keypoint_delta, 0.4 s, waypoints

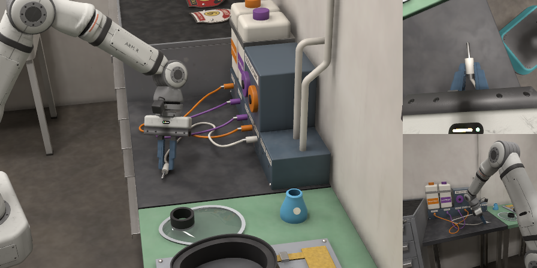R -122 858 1408, -8 90 -44, -99 -1 16, 14. Base. Camera 1677, -2 48 88, 100 4 0

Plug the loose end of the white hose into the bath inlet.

R508462481538501516568501492 B500500500
